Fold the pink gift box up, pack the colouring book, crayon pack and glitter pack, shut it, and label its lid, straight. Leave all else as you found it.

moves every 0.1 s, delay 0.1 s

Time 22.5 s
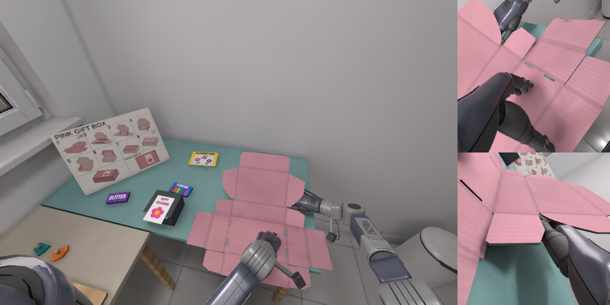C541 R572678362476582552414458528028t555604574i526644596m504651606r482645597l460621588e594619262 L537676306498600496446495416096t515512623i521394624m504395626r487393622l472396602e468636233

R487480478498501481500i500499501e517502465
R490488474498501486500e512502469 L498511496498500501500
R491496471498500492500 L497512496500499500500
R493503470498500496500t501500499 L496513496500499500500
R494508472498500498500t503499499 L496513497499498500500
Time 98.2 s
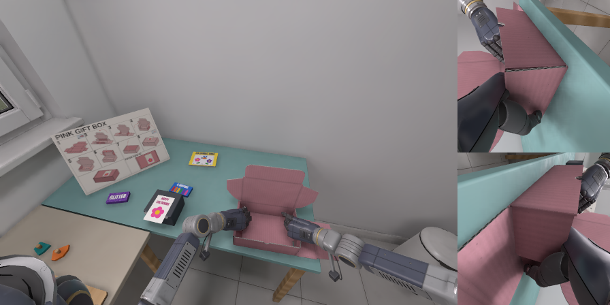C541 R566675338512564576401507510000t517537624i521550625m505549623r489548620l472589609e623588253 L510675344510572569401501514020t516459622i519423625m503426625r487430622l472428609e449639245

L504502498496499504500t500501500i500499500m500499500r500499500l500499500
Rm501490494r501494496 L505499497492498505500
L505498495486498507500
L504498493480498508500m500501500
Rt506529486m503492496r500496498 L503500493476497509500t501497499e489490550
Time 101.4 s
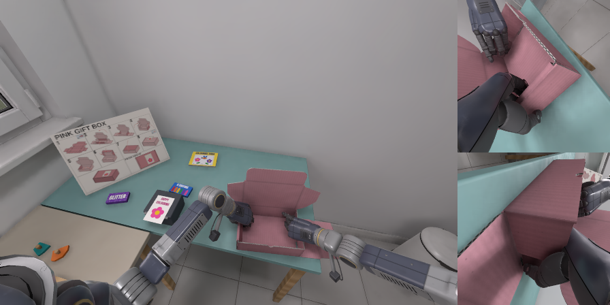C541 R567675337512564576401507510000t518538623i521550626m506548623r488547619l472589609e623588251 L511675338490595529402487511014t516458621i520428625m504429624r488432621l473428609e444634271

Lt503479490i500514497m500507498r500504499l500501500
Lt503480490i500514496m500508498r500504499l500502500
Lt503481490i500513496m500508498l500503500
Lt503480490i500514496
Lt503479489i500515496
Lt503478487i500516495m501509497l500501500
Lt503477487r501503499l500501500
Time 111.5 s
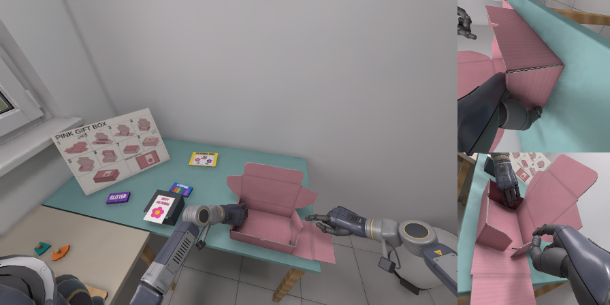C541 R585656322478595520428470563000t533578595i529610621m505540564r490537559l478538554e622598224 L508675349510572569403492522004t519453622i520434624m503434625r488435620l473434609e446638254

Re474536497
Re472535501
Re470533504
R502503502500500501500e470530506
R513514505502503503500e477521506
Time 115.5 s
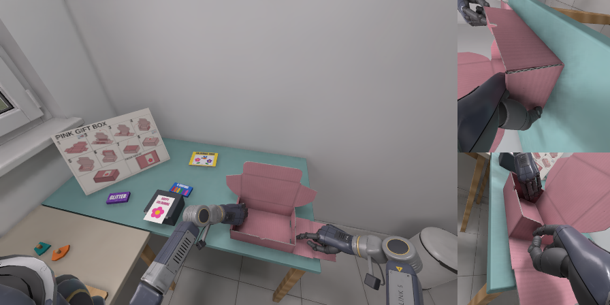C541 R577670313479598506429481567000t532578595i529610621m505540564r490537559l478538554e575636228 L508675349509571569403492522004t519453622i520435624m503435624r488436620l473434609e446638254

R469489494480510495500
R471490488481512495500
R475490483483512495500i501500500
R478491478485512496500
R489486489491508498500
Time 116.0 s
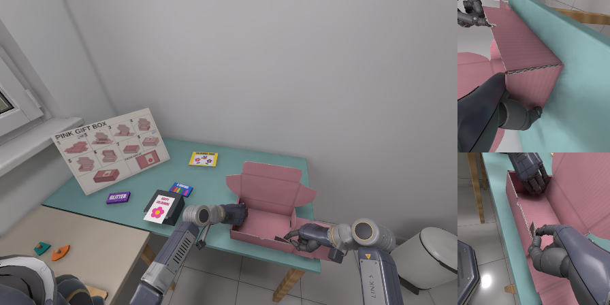C541 R562664306487596475444513582000t532578595i528610621m505540564r490537559l478538554e572637229 L508675349510571569403492522004t519453622i520434624m503435624r488436620l473434609e446638254

R502477508499500500500
R510467517502496501500
R511460514502497501500i501499500
R507468508e528488513
R502486503i499500500
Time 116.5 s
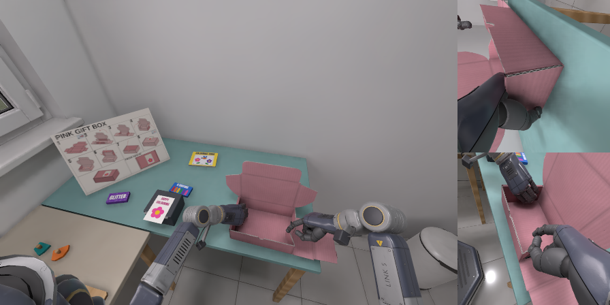C541 R564648309487596474445515582000t532578595i529610621m505540564r490537559l478538554e583633235 L508675349510571570403492522004t519453622i520434624m503435624r488435620l473434609e446638253

hold
hold
hold
hold
hold
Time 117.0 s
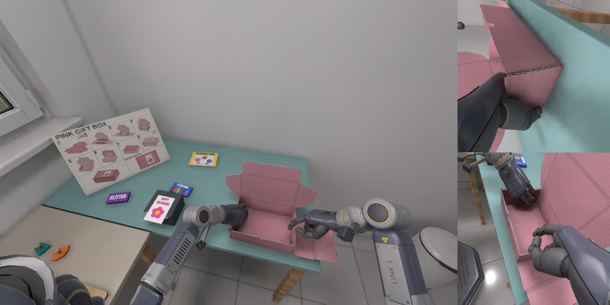C541 R564647309487595474445515582000t532578595i528610621m505540564r490537559l478538554e586632237 L508675349510571570403492522004t519453622i520434624m503435624r488435620l473434609e446638253

R501501501
hold
hold
R504502500501500500500
R522509497508499502500
R542517493516498503500
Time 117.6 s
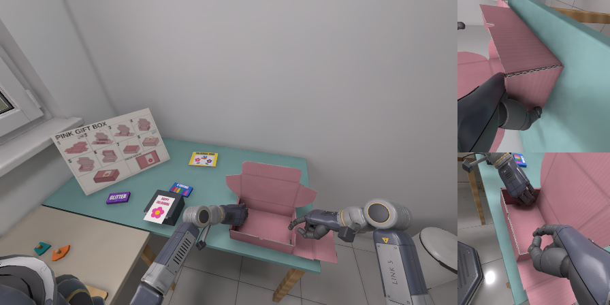C541 R565647309486596474445514582000t532578595i528610621m505540564r490537559l478538554e586632236 L508675349510571570403492522004t519453622i520434624m503435624r488435620l473434609e446638253

R553521491520498504500
R554522492520497504500
R553522493520497503500
R553523493520497502500
R552525492519497503500
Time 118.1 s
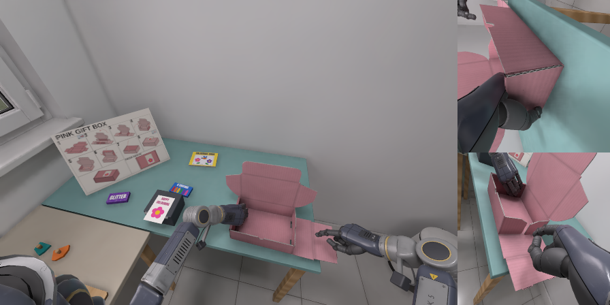C541 R591658306479598507442482579000t532578595i528610621m505540564r490537559l478538554e577635226 L508675349510571570403492522004t519453622i520434624m503435624r488435620l473434609e446638253

R548528493518498504500 L501510501502501499500
R541535495514500505500 L500508502501502495500
R530540497510501505500 L500506504500503491500
R514539499505501503500 L500503505500503489500
R500532501 L499501505500503489500
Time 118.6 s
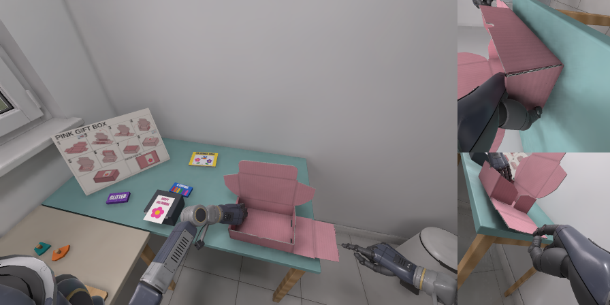C541 R615674303471589535444454569000t532578595i528610621m505540564r490537559l478538554e587632226 L508675349516571569403498524004t519453622i520434624m503435624r488436620l473434609e445638253

R489519503500499499500 L499500503501502492500
R483506505
R481500506500499500500
R484499506500499500500 L500501499502500500500
R490498505501498500500 L502504499503500505500
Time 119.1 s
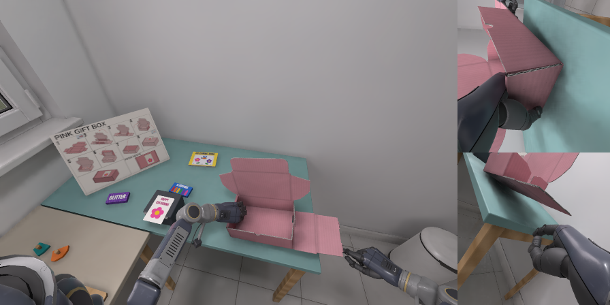C541 R610683305470588536444453568000t532578595i528610621m505540564r490537559l478538554e585632227 L508675350524570567404508526004t519453622i520434624m503435625r488436620l473434609e445638254

R496496502502498501500 L503507499504501511500
R499496501502498502500 L504509498505501514500
R499495502502498502500 L504512498505500513500
R495489504502496502500 L502513499504500508500
R491482506502494502500i501500500
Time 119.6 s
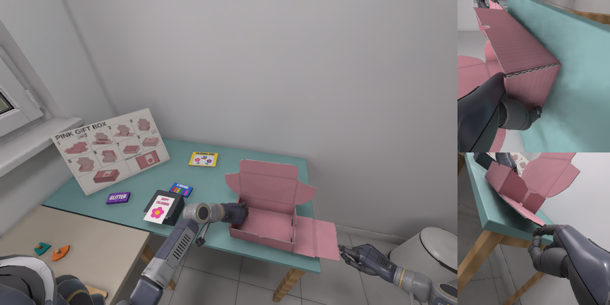C541 R607681307467586537442450564000t532578595i528610621m505540564r490537559l478538554e586632228 L509675351512570571404489526004t519453622i520434624m503435624r488436620l473434609e444638256

R487478509502492502500
R485476511502489502500
R482474513501486501500
R479474515499484499500 L501511499
R476475517499482498500i500501499
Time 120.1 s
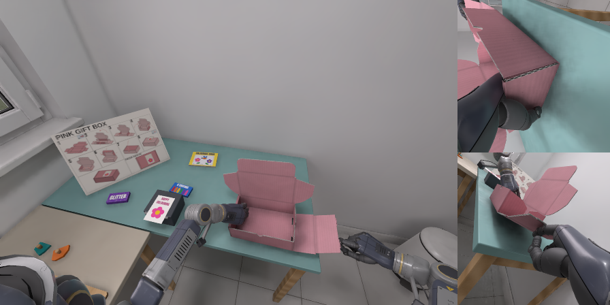C541 R600669312457584533434446551000t532578595i529609622m505540564r490537559l478538554e590630232 L509675351510569572404487526004t518453622i519433624m503435624r488437620l473434609e445638256

R473478518499482498500
R471482519499483498500
R471486518499485498500
R481492511499491499500i501503499
hold
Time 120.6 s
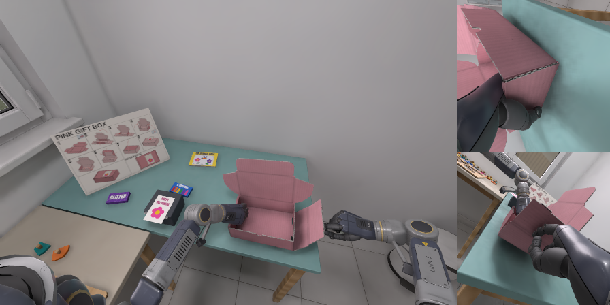C541 R586658320452586517418450529000t532578595i529608621m505540564r490537559l478538554e597625242 L509675351511569572404487526004t518453622i519433624m503436624r488437620l473434609e445638255

hold
Ri501502500
hold
Ri500503500
Rt500498502i499500500m500500501
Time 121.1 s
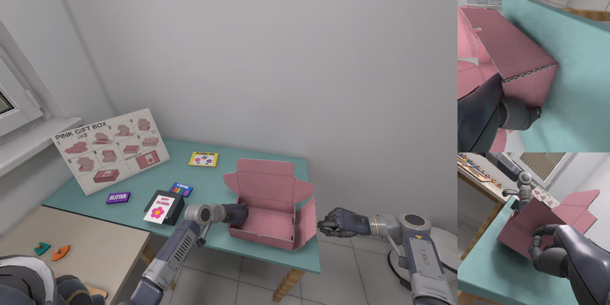C541 R584658321452586515418450527000t532578595i529609622m505540564r490537559l478538554e597624243 L509675351511569572404487526004t518453622i519433624m503436624r488437620l473434609e445638255

Rt499485515i498499500m500498512r500498504l500499501
Rt494453531i496498502m499510541r500497524l502496514
Rt488427527i496496502m499541556r498526557l500507541
Rt486432513i496498502m498564545r497562557l494541552
Rt488453498i497500500m499554519r498564534l494565533 L501511499
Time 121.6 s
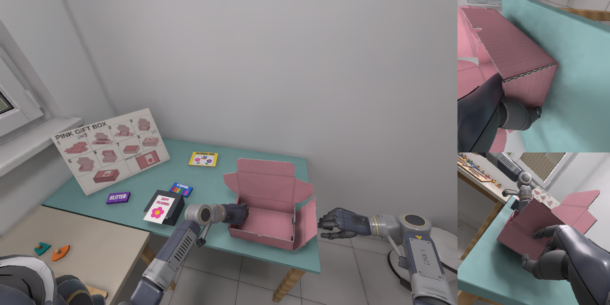C541 R584658321452586515418450527028t527535625i525606624m505550606r490535589l478532573e597625243 L509675351510569572404487526004t518453622i519433624m503436624r488437620l473434609e445638255

Ri497502500m500528503r500540506l496552508
Ri497502499m500510499r500518498l497530493
Rt499496499m500506500r500510498
Rm500505499l499507496
R499499501t500511502i500490502m500496500r500496499l500494503
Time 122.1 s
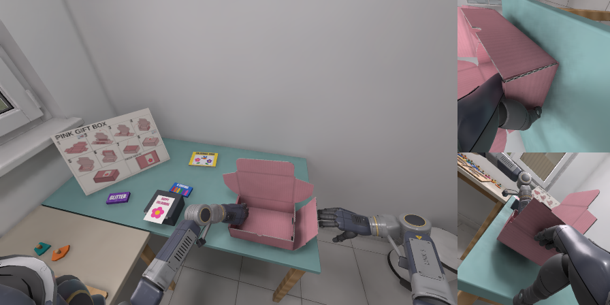C541 R584658321452586515418450527096t515488623i521606624m504604626r488604622l472600604e597624243 L509675351511569572404487526004t518453622i519433624m503436624r488437620l473434609e445638255

R496497501502499499500t500517502i500483502m500489500r500488500l500489505
R493495501504499499500m500489500r500488500l500489504
R492495500505500499500t500510500i500489500m500489500r500488500l500489502
R492495500504500498500t500509500i501490500m500489500r500488500l500494501
R493494500504499498500t500510500i501490500m500488500r500488500l500495500
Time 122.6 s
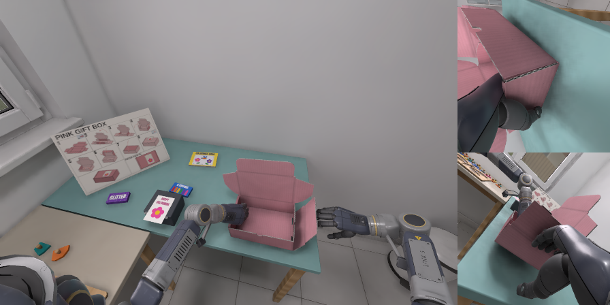C541 R582656321453586519417449524070t515505625i520588626m504591626r488592621l472587609e596626242 L509675351511569572404487526004t518453622i519433624m503436624r488437620l473434609e445638255

R492495501504499499500t500503500i500500499m500500499r500494500l500499500
R490496502503500499500t501515498i499494499m500497499r500495500l500497500
R488497504502500498500t502528494i499486498m501494499
R488498504502500498500t503535490i500480497m501489498
R488498504502500498500t499490501i501503501m500499501
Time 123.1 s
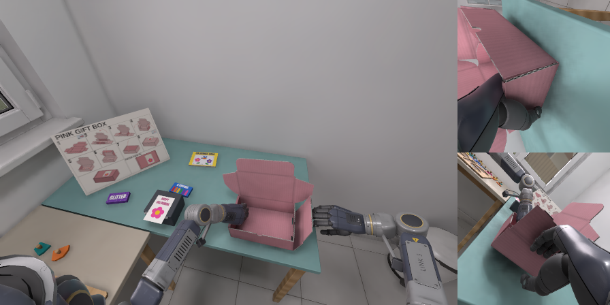C541 R578653322456586525415451520037t516525623i520575625m504579625r488580622l472582609e593628240 L509675351511569572404487526004t518453622i519433624m503436624r488437620l473434609e445638255

R488498504502500498500m500504502
R488498504502500498500m500507502
R488498504502500498500i500504500m500505501
R486499505501500497500
R481504506501501493500m500503500
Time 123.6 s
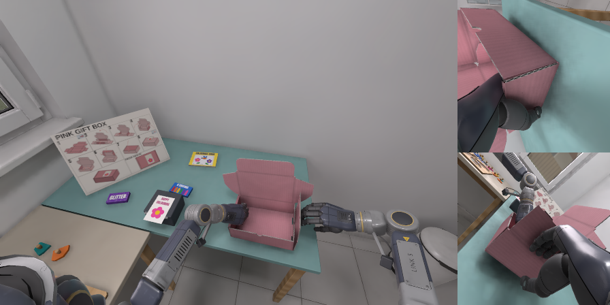C541 R572652324459587528414453519047t515516624i521578626m504578626r488579622l472581609e590629239 L509675351511569572404487526004t518453622i519433624m503436624r488437620l473434609e445638255

R477509508500503488500
R477513510499504482500
R477518512498504477500i500509501m499508501
R481521513499506475500i500515502m499511502 Lr500501500l500501500
R489522513501507475500i500517502m499509502
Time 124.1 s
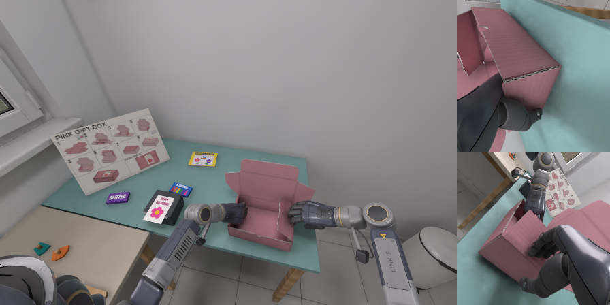C541 R563657328484594529406477524041t515515624i521567623m504575624r488579622l472581609e586631239 L508676352508569572404486525004t517456623i519437624m504437624r488437620l473434609e444638256

R497523512504507476500i500513501m500500501 Lt503473485m501505498
R502521510505507478500i500507501m501496500
R503519506505506484500i500501501
R505517504504504489500i500497500
R506516503502503492500i500496500m500497499
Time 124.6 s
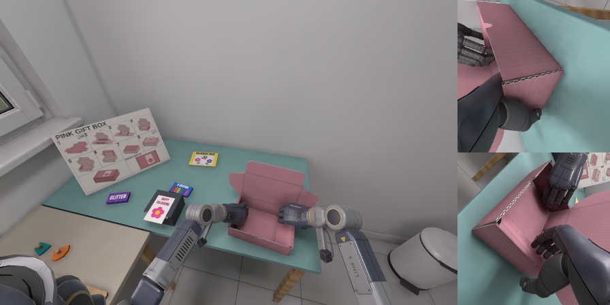C541 R563667334525591534407513535054t515515624i521587626m504581626r488579622l472581609e581634237 L509676351508569572404486524004t516456622i520437624m504436624r488437620l473435609e445638256

R505514502502502494500i500495500
R503509501i500495500
Ri500495500m500498500
Ri500495500
Ri500495500l497499500
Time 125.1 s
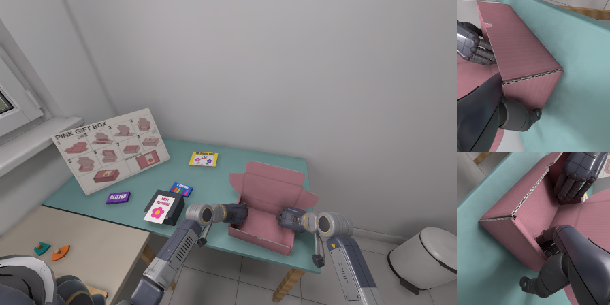C541 R565672334534587537410519538050t515515624i521581626m504578625r488579622l474581609e577635234 L509676351508569572404486524004t516456622i520436624m504436624r488437620l473435609e445638256

R502501500499501500500t500505501i500499500m500500501r500495500l498496500
R501502498497501502500t500505500i500500499m500501500
R500503496495501503500t500505500i500501500m500501500r500495500l499495500
R499503495494501504500t500505500r500495500l499495500
R498502495495501505500t500504500r500495500l499495500
R497503495495501505500t500504500r500501500l500495500
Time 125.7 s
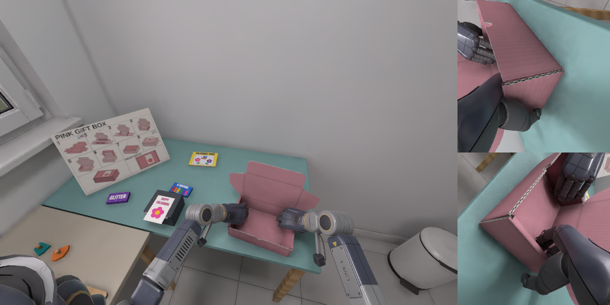C541 R564673332530590531409517538044t515522625i521583626m504579625r488573622l473575609e578635235 L509676351509569572404486525004t516455622i520436624m504436624r488436620l473435609e445638256

R498503495495501504500t500504500i500501500l500495500
R499502497496501503500t500504500r500501500l500495500
R501501499498500502500t500504500l500495500
R502501499499500501500t500504500l500495500
R502501499499500501500t500504500l500495500
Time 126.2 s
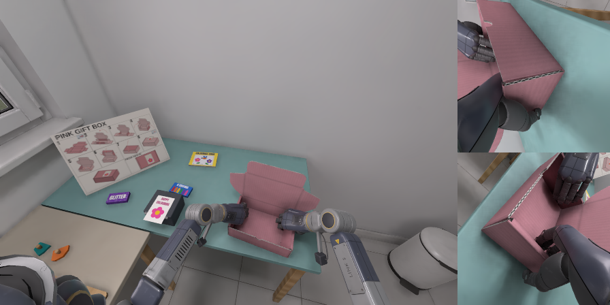C541 R563674331525594525408514538039t515528625i521583626m504580625r487575622l473567609e580634237 L509676351509569572404486525004t516455622i520436624m504436624r488436620l473435609e445638256

R501502499t500504500l499500500
R502502499499500501500t500503500l500501500
Rt500503500
R503502499499500500500t500504500
R502502499499500500500i501501500m500500501r500499500l500499500
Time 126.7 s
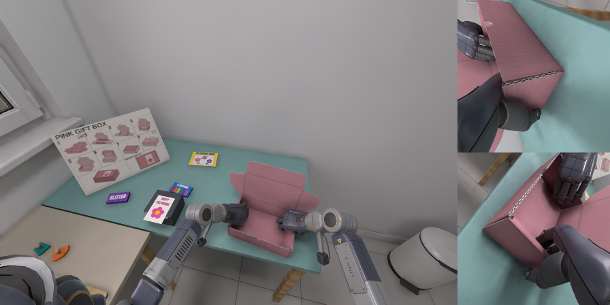C541 R563675330523594524408513537034t515533625i520583626m504580625r487575622l472567609e580634237 L509676351509569572404486525004t516455622i520436624m504436624r488436620l473435609e445638256

Rt500504500m500500501
Rt500504500m500499500
hold
Rt499504500
Rt499504500m500499500
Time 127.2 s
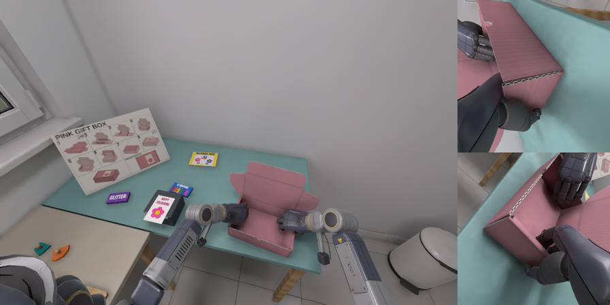C541 R564675330522595524408513537029t516538625i521584626m504581626r487576622l472567609e580634237 L509676351509569572404486525004t516455622i520436624m504436624r488436620l473435609e445638256

Rt500501499r500501500l500512500
Rt501506497i500496500m500497499
Rt501508497i500494500m500495499r501498499l500507499
R501502500l500501499
Rt501508498i500493500m500494500
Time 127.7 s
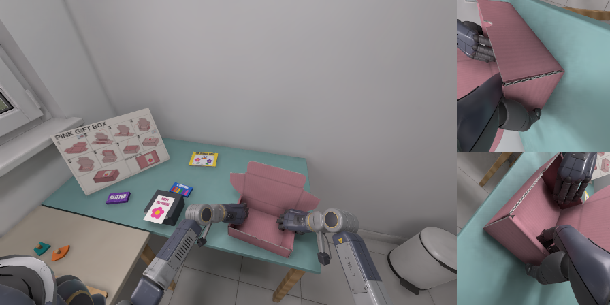C541 R564675330522595523408512537027t515540624i521584626m504581625r487577622l472577609e580634237 L509676351509569572404486525004t516455622i520436624m504436624r488436620l473435609e445638256

Rt501509497m500494499r500498500
R502501499500500500500t501510496
R502501499500500501500t501511496i500494499r500498500
hold
R502500500t501512496i500492499m501493499r500497500l500499500
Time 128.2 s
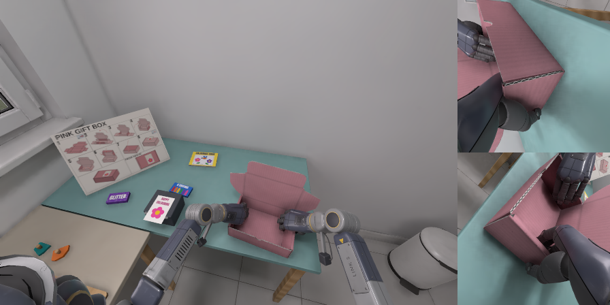C541 R564675330521595524408511537025t516541624i521582625m504580625r487576622l472577609e580634237 L509676351509569572404486526004t516455622i520436624m504436624r488436620l473435609e445638256

Rt501513495
hold
Rt501515494i500490499m500492498r500496499
hold
R501500500500500500500t502517493i500489499m500491498
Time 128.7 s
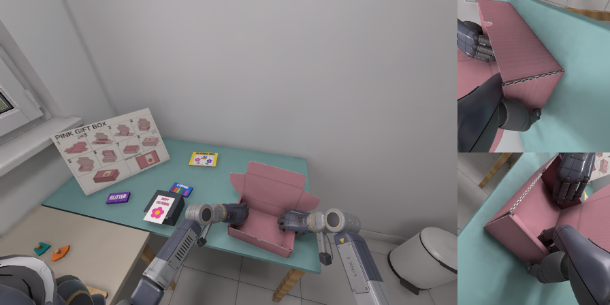C541 R564675330521595523408511537023t516542624i521582625m504580625r487576621l472577609e581634237 L509676351509569572404486526004t516455622i520436624m504436624r488436620l473435609e445638256

hold
R501501500501500501500t502519492r500496500l500501500
R501501500
R501500500501500501500t502519491i499489499m500492499r500496500
R500500500t502519491i499488499r500495499l500499500
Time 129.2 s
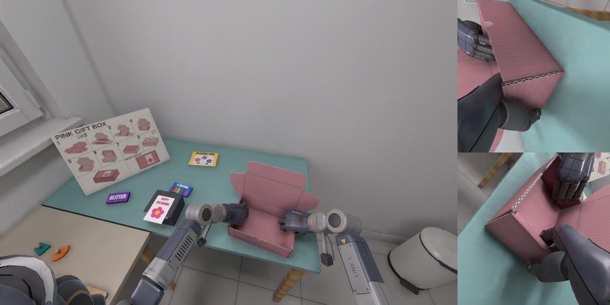C541 R565675330520595524407510536019t516545623i521579625m504578625r487575622l472577609e580634236 L509676351509569572404486526004t516455622i520436624m504436624r488436620l473435609e445638256

R500500500500500501500t502520490m500491498r500494499l500498500
R500500500500500502500t502521490i500489498l500497500
R499500500501500501500t503522489i500489498m500492498r501495499
R499500501501500501500t503522489i500489498m500492498
R498500501t503522489r500495499
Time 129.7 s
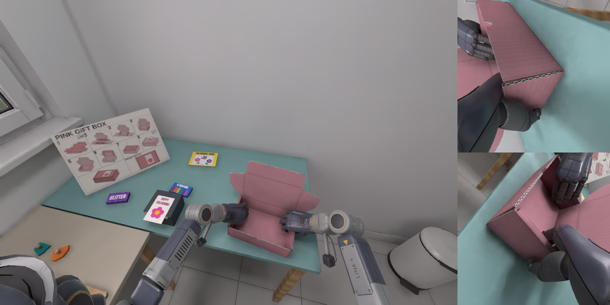C541 R565675330518595526407508536011t516548622i521574625m504573625r488572621l472575609e580634236 L509676351509569572404486526004t516455622i520436624m504436624r488436620l473435609e445638256

R498500501501499501500t503523488i499490498m500493498r500495499l500499500
R497500500501499502500t503524488i499490498m500493498r500495499l500497500
Rt503525488i500490498m500493498r500495499
R496500501501500501500t504526487i500490497m500493498r500495499
R496500501501499501500t504527486i500489497m500492498r500494499l500498500
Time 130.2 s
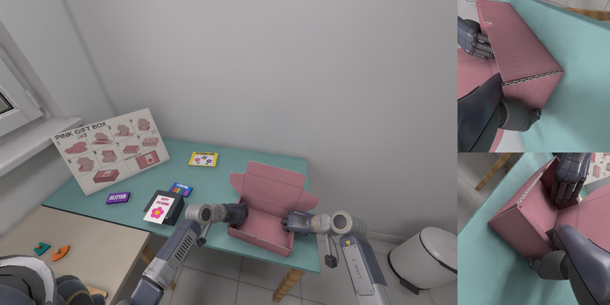C541 R566675330516595527407505535004t516551622i521570625m504570624r487569621l473572609e579634235 L509676351509569572404486526004t516455622i520436624m504436624r488436620l473435609e445638256

R496500501501499502500t504528485i499488497
Rt504529483m501491497r501493499
Rt504530482i500487496r501493498
Rt505530481i500486496l500501500
Rt505531481m500490497
Rt505532480
R496500500503500500500t504530481
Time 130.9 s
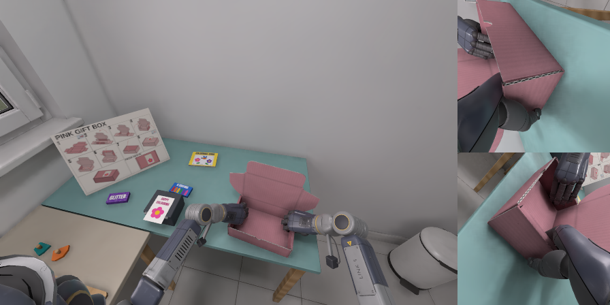C541 R566675330514595528406504535004t516551623i521570625m504570625r488569621l473571609e579634235 L508676351509569572404486525004t516455622i520436624m504436624r488436620l473435609e445638256

R496501498513501495500t504529483i499487497m500491497l500499500
R497501498522502491500t504527484i500488497
R498500499527502491500t504526485
R499501500527501492500i500488497
R500505501519500495500t503525486i499489497
